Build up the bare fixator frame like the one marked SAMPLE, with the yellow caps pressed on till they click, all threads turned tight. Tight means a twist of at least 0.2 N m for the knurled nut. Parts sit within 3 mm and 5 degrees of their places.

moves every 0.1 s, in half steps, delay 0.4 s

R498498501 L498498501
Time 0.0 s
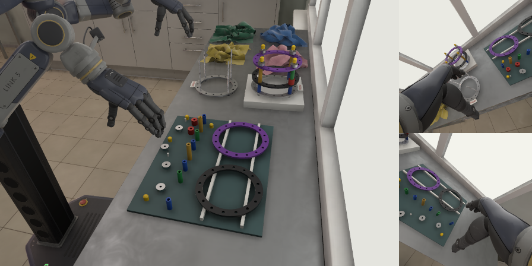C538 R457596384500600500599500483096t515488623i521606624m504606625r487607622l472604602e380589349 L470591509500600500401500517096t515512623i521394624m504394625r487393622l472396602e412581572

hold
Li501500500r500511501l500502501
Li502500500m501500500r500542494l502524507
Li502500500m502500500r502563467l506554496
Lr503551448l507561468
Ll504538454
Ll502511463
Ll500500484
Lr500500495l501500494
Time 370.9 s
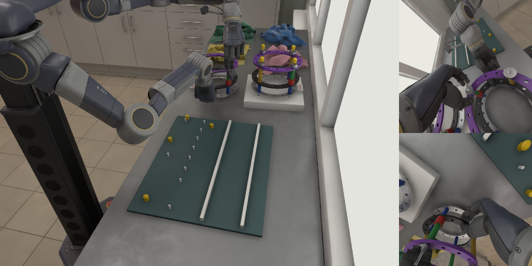C538 R504646508519531593494595470000t514539623i523554625m506553626r490543556l478542551e451612406 L519622513500600500493500600035t515478624i524428625m506428626r490460564l479461557e453572569

L499498498497430499500
L497508497500442500500
L497512497498456501500e512472486
L498510496497474499500
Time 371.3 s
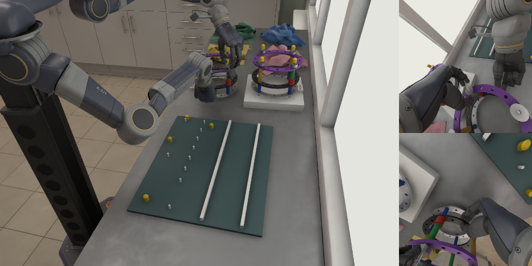C538 R504646508519531593494595470000t514539623i523554625m506553626r490543556l478542551e451613406 L519622512500600501434500575035t515478624i524428625m506428626r490460566l478461559e442564578

hold
hold
hold
Lt500495500i500505500m500505500
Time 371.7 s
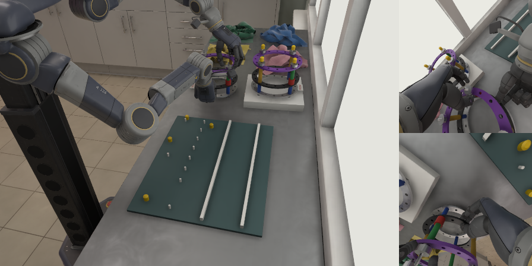C538 R504646508519531593494595470000t514539623i523553625m506552626r490543556l478542551e451612406 L519624512500600500410500544035t515478624i524428625m506428626r490460566l478461559e441551577

hold
Lt500495500i500505500m500506500
Lt500496500i500505500m500506500
Lt500496500i500505500m500506500
Lt500498500i500505500m500506500
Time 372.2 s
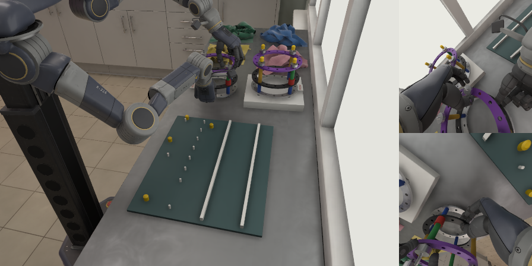C538 R504646508519531593494595470000t514539623i523554625m506553626r490543556l478542551e451612406 L519624512500600499409501542031t515476624i524430625m506431626r490460566l478461559e441551577

Lt500501500m500501500
Lt501487496i499506498m500506497r500499499l501500499
Lt503472490i498512495m499513493r500500497l501500497
Lt504462483i497517493m499518491
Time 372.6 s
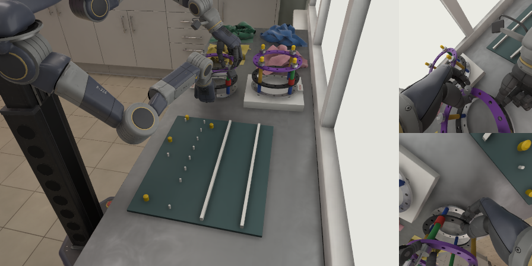C538 R504646508519531593494595470000t514539623i523554625m506553626r490543556l478542551e451612406 L519624512500600499409501542021t515473625i524436626m506437626r490460566l478461559e441551577

L497498497500508500500i497517493r500500497
L497500497500526500500t505464484i497518493m499518491r500500497l500500498
L497500499500538500500l501500498
L497500499502542499500r500500497l501499498
L497500497502544499500t502467485i497517493m498516492r500499497l500499498
L497500497500544500500t499473489i498514495m499512494l500500498
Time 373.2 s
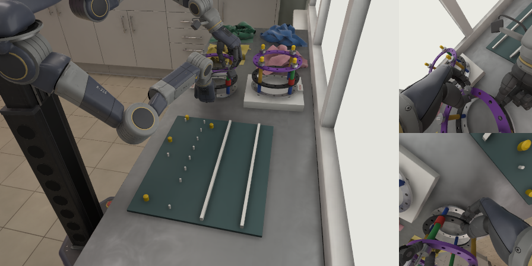C538 R504646508519531593494595470000t514539623i523554625m506553626r490543556l478542551e451612406 L519624512500600499410501545017t514470624i524438625m507438625r490460563l479461557e441552577

L497500497500544500500t498470487i497516494m500513494r500499497l500500498e514538492
L497500497502544499500t497467485i497518493m501514493l500499498
L497500497502544499500t497466485i497519493m500515493
L497500497500544500500r499499499
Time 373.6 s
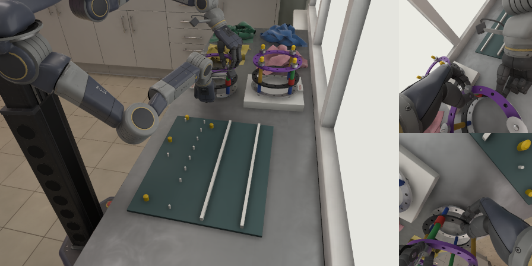C538 R504646508519531593494595470000t514539623i523554625m506553626r490543556l478542551e451612406 L519625513500600500428500569016t519469624i524438625m506440625r490460559l479460554e441562579

L497500497500544500500t496466485l500499499e531518476
Rt503525489 L497500497502544499500t496466484r499498499
L495500498502544499500
L496502500500544500500
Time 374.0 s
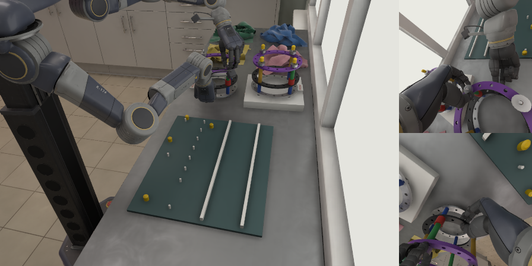C538 R504646508519531593494595470000t514539623i523554625m506553626r490543556l478542551e451612406 L519625513500600500454500589015t520469624i524437625m506440625r490459557l478459552e444569577

L496502500501536502500t495466484e531502472
L496500500503518501500
L496500500502506499500
hold
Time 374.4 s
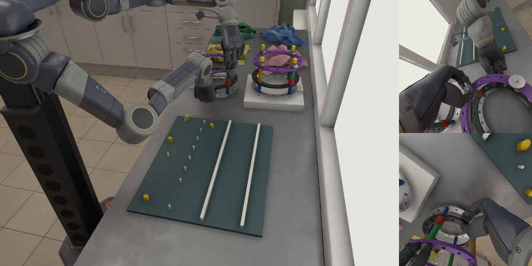C538 R504646508519531593494595470000t514539623i523554625m506552626r490543556l478542551e451612406 L519625512501600500485500599015t520469624i525438625m507440625r490457556l478458551e449573572

Lt494466484
L497498499500500500500
hold
hold
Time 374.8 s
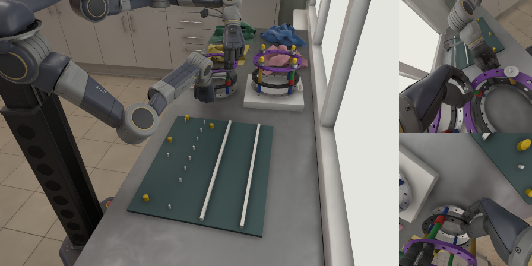C538 R504646508519531593494595470000t514539623i523553625m506552626r490543556l478542551e451612406 L519625512500600499502501600015t520469624i525438625m507440625r490457556l478458551e453573569

hold
L497498497500500500500t493466484
hold
L497498499
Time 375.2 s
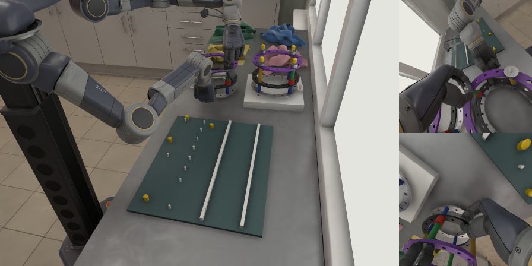C538 R504646508519531593494595470000t514539623i523554625m506552626r490543556l478542551e451612406 L519625512500600499502501600015t519469624i525438625m507440625r490457556l478458551e453573569

hold
Lt497474490i497513495m499513494
Lt499491497i499505498m500505498
Lt501501500i500499500m500499500
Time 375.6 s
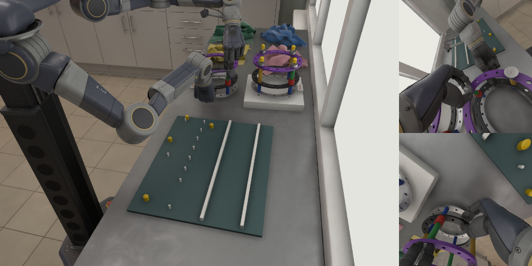C538 R504646508519531593494595470000t514539623i523554625m506553626r490543556l478542551e451612406 L519624512500600498502502600015t517469624i525438625m507439625r490457556l478458551e453573569

Lt501502500i500498500m500498500
Lt500503500i500497500m500497500
Lt500503500i500496500m500496500
Lt499505500i499495500m500493500r500502504l500502504
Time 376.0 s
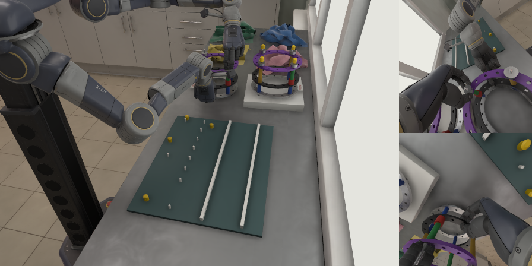C538 R504646508519531593494595470000t514539623i523554625m506553626r490543556l478542551e451612406 L519624512500600498502502600017t516470624i526438625m506438625r490457556l478458551e453573569

Lt498503500m500493499r500501504l500501503
Li499498500m500497500r500502507l501502506
Ll500500503
Li499500500r500500504l500500503
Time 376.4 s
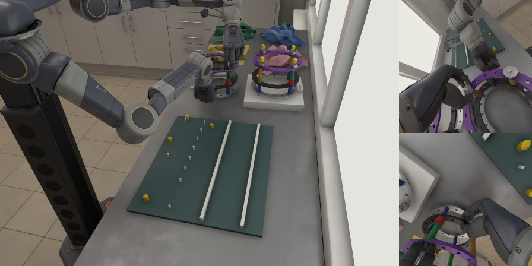C538 R504646508519531593494595470000t515539623i523554625m506553626r490543556l478542551e451612406 L519624512500600498502502600025t517473624i526433625m506434626r490457556l478458551e453573569

Lm500501500r500500502l500500502
Lr500500502
Lr500500502
Lr500500502l501500501
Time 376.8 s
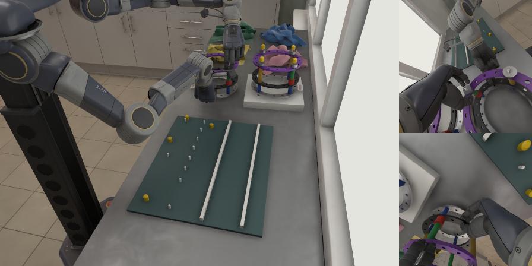C538 R504646508519531593494595470000t515539623i523554625m506553626r490543556l478542551e451612406 L519625512500600498502502600031t515476624i524431625m506430625r490460563l478460556e453573569

Lt500502500i500498500m500498500
L497500499502498499500
Li500498500l500501501
L497498499502494499500
L497496497502488499500
L495494498500478500500
L497494497500464500500l501500500
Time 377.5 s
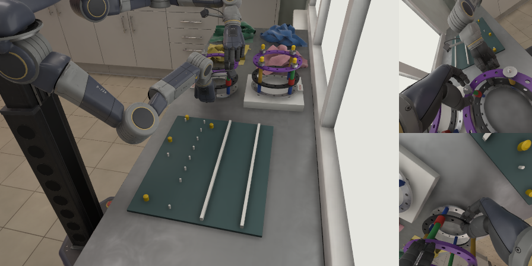C538 R504646508519531593494595470000t515539623i523554625m506553626r490543556l478542551e451612406 L519625512500600499501501600033t515477624i524429625m506429625r490460566l479460559e453573569

L497496499500446500500e465486530
L497496499500430500500
L497498499500424500500
L497498497500426500500e477446516
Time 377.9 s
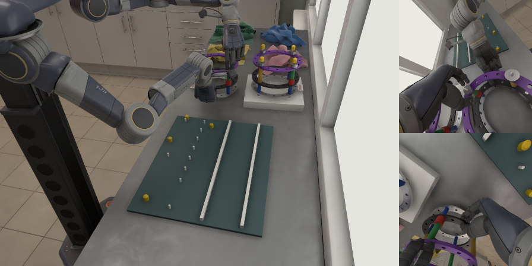C538 R504646508519531593494595470000t515539623i523554625m506553626r490543556l478542551e451612406 L519624512500600500492500600035t515478624i524428625m506428625r490460566l478461560e451573571

L497500497500440500500
L497502497499456498500
L498502496497476499500
hold
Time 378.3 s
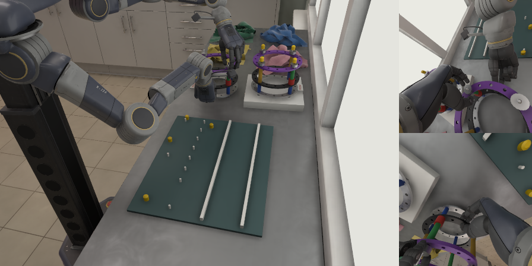C538 R504646508519531593494595470000t515539623i523554625m506553626r490543556l478542551e451612406 L519624513500600500446500584035t515478624i524428625m506428625r490460566l479461560e443568578

L497498499
hold
hold
L497498497
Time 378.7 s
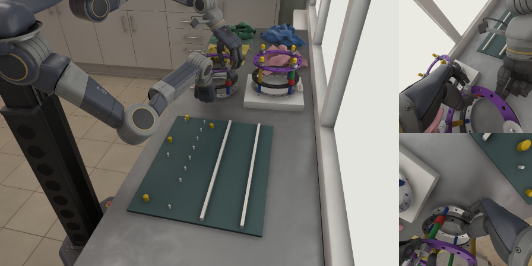C538 R504646508519531593494595470000t515539623i523554625m506553626r490543556l478542551e451612406 L519625512500600500421500561035t515478624i524428625m506428625r490460566l479461560e440558579

L496496495
hold
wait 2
Lt500496501i500505500m500505500
hold
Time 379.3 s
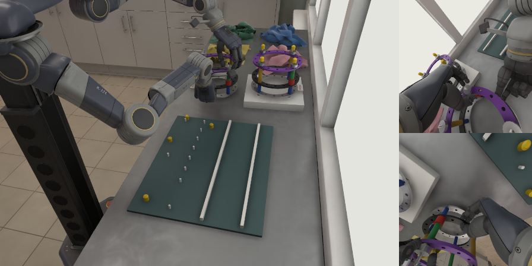C538 R504646508519531593494595470000t515539623i523554625m506553626r490543556l478542551e451612406 L519625512500600499421501561035t515478624i524428625m506428625r490460566l479461560e440558579

Lt500496500i500505500m500505500
Lt500494500i500505500m500506500
Lt500494500i500505500m500505500
Li500505500m500506500
Lt500494498i500503499m500504498
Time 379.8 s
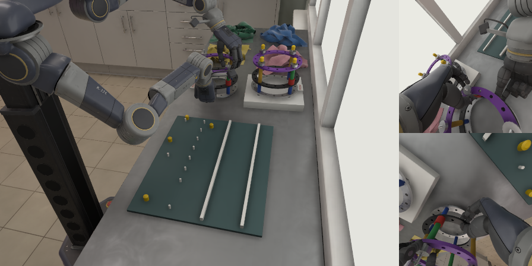C538 R504646508519531593494595470000t515539623i523554625m506553626r490543556l478542551e451612406 L519624512500600499421500561027t515475625i524433625m506433626r490460566l479461560e440558579

Lt502479493i498509497m499510495r500500497l500500498
Lt504466486i497515494m499516492
Lt504463483i497517493m499518491r500500497l501500497
L499498498502510499500i498518493m500519491r500500497l501499497
L499500498502528499500t502471488i498514495m500516493r500500497
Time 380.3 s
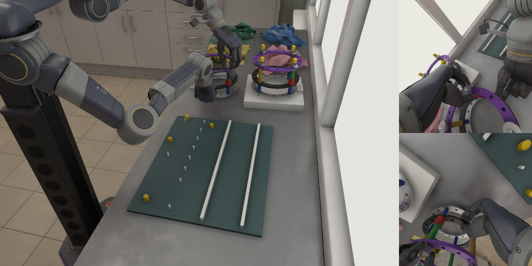C538 R504646508519531593494595470000t515539623i523554625m506552626r490543556l478542551e451612406 L519624512500600499421501561020t515471625i524437625m506437626r490460566l479461560e440558579

L499500498500542500500t500475490i498512496m500514494r500500497l500500498e511544495
L497500497500546500500t498471488i497513495m498515493r500500497l500500498
L496502495500546500500t498472488i498514495m499514494l500500498
L496502495500546500500t497473489m499513495r500499497l500499498
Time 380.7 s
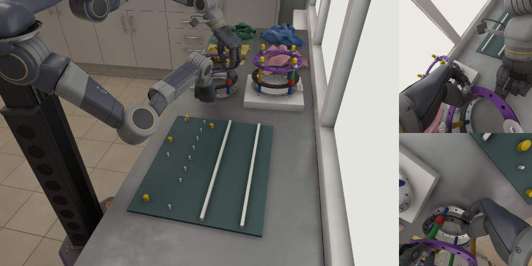C538 R504646508519531593494595470000t515539623i523554625m506553626r490543556l478542551e451612406 L519625512500600500425500566016t518469624i524438625m507437625r490460562l479460556e440559579

L497500497500546500500t497470487i497515495m500514494l500499498e526520480
L497500497500548500500t496467485i497517494m500515493r500499498
L497500497502548499500t495465484i497519493r500499498l500499499
L497500497502546499500t493466484l500499499
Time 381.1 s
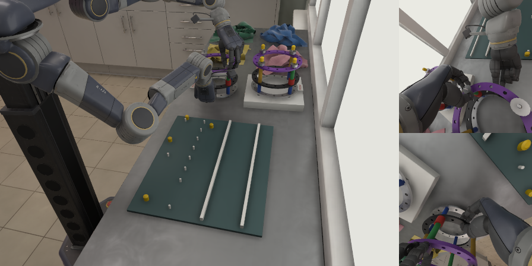C538 R504646508519531593494595470000t515539623i523554625m506553626r490543556l478542551e451612406 L519625512500600500451500587015t520469624i524438625m505439625r490460559l479460553e443568578

L497500497500536500500t492466484r500499499
L497500497500518500500
hold
Lt491466484r499499500
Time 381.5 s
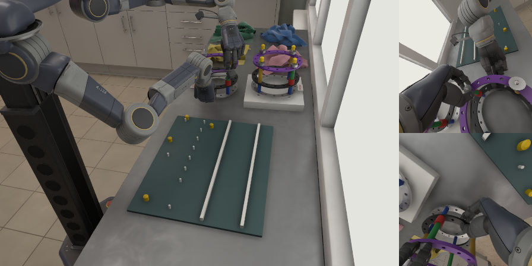C538 R504646508519531593494595470000t515539623i523554625m506553626r490543556l478542551e451612406 L519625512500600500483500599014t523468624i525437625m505441625r490458557l478459552e448572573

hold
Lt495482494i498510497m501507497r500499500
Lt501500500i500501500m500501500r501501500
Lt500501500i500499500m500499500
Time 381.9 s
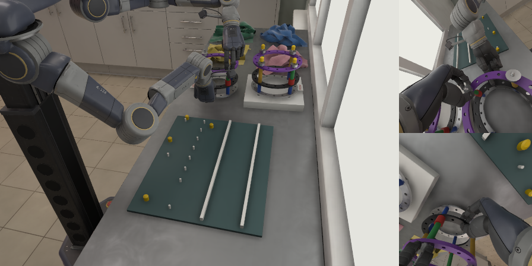C538 R504646508519531593494595470000t515539623i523554625m506553626r490543556l478542551e451612406 L519625512500600499495501600014t522468624i525437625m505441625r490458556l478458551e451573570

Lt499502500i500497500m500497500
Lt498503500i500496500m500496500
Lt497506500i500494500m500492500r500501502l500501501
Lt494506500i499496500m501492500r500502503l501503503
Lt494504500i499498500m502494500r499501506l500501504
Rt501525489 Lt495501500i499500500m502498500l500501503
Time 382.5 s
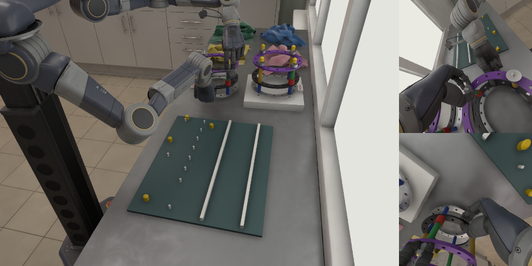C538 R504646508519531593494595470000t515539623i523554625m506552626r490543556l478542551e451612406 L519625512500600499495501600018t524470624i525435626m504439625r491458556l478458551e452573570

Lr500500503l500500502
Lm500501500r500500502l500500503
Lr500500502
Lr500500502l500500503
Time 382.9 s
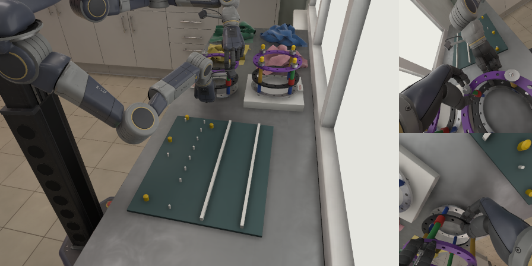C538 R504646508519531593494595470000t515539623i523554625m506553626r490543556l478542551e451612406 L519625512500600500495500600031t518476624i525430626m505430625r490460560l478460554e451573570

Lr500500502l501500502
Lr500500502
Lt499502500i499498500m500498500l501500501
hold
L497498497500496500500i500498500
L497496497500492500500t500501500e497490503
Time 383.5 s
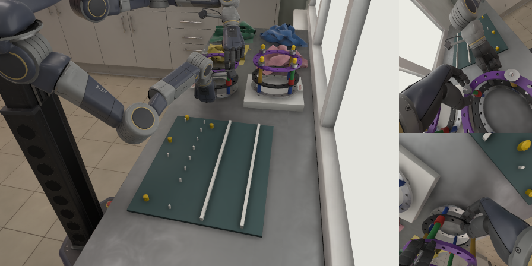C538 R504646508519531593494595470000t515539623i523554625m506553626r490543556l478542551e451612406 L519625512500600500495500600031t516476624i524430626m506431625r490460565l478460559e451573570

L497494499500484500500
L497492499500472500500
L495494498500450500500
L497496499502424499500e461470532
L497498499500420500500
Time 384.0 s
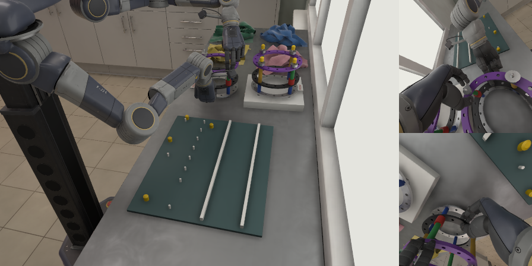C538 R504646508519531593494595470000t515539623i523554625m506553626r490543556l478542551e451612406 L519625512500600500492500600034t515478624i524428626m506429625r490460566l479460559e451572571

L497502497497438499500
L496504495497462499500e494452502
L497500497500484500500
hold
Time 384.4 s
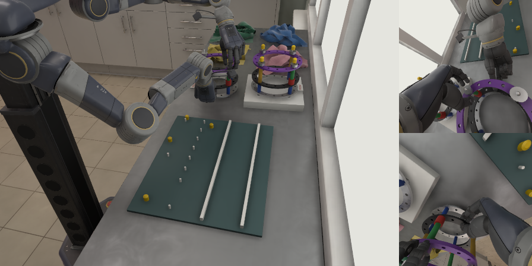C538 R504646508519531593494595470000t515539623i523554625m506553626r490543556l478542551e451611406 L519624512500600501456499590035t515478624i524428626m506429625r490460566l479460559e444568576

hold
hold
Lt500495500i500506500m500504500
hold
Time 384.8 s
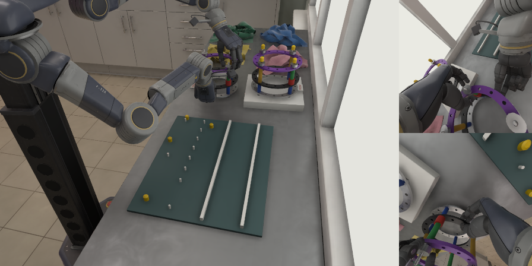C538 R504646508519531593494595470000t515539623i523554625m506553626r490543556l478542551e451612406 L519625512500600500430500571035t515478624i524428626m506429625r490460566l479460559e441559578

Lt500495500i500506500m500504500
Lt500496500i500506499m500504500
Lt500496500i500506499m500504500
Lt500496500i500506500m500504500
Lt500500499i499500500m501500500
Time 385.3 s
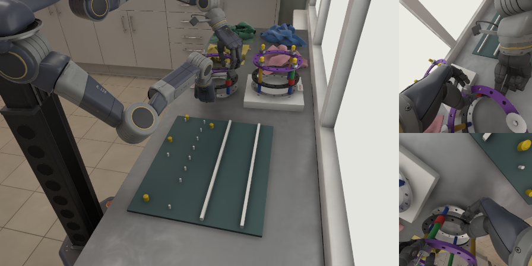C538 R504646508519531593494595470000t515539623i523554625m506553626r490543556l478542551e451612406 L519625512500600500430500571028t515475624i524432626m506431625r490460566l479460559e441559578

Lt501487496i498506498m500505498r500500499l500500499
Lt503473490i498512495m499511495r500500497l500500497
Lt504464484i497518493m499517492
L499498498500508500500i497518493r500500497
L499500498500526500500i497519493m499517493r500500497l501499498
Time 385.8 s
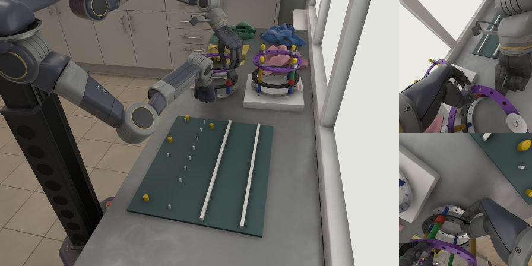C538 R504646508519531593494595470000t515539623i523554625m506553626r490543556l478542551e451612406 L519624512500600500430500571021t515472624i524437626m507435625r490460566l479460559e441559578

L499502498500540500500l501499498
L499502498500546500500r500500497l501499498
L499500498500546500500t500467485r500500497l500500498
L498500496502546499500e526518480
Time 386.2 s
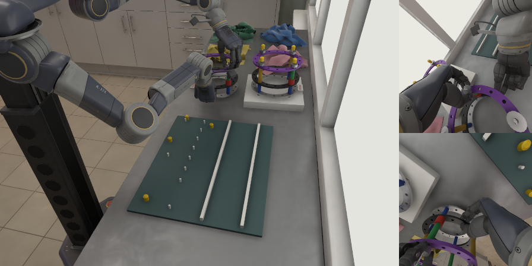C538 R504646508519531593494595470000t515539623i523554625m506553626r490543556l478542551e451612406 L519625512500600500434500575017t517469624i523437625m506437624r490460563l479460557e441560578

L498500496502546499500t496467485r500499497l500500498
L497500497500548500500
L497500497500538500500t492468485m502513494l500499498
L497500497500520500500
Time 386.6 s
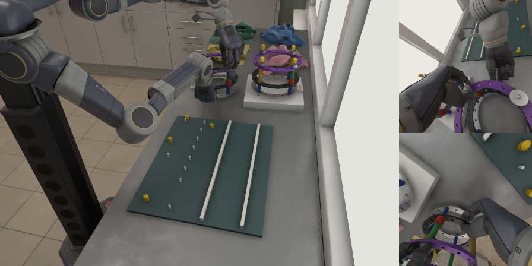C538 R504646508519531593494595470000t515539623i523554625m506553626r490543556l478542551e451612406 L519625512500600500462500593014t521467623i524439625m504439624r490460559l479459554e445569576

Lt489469485i497519492r499499499
hold
Lt487469484r500498499
Lt493482494i497510497m500508497r500499500
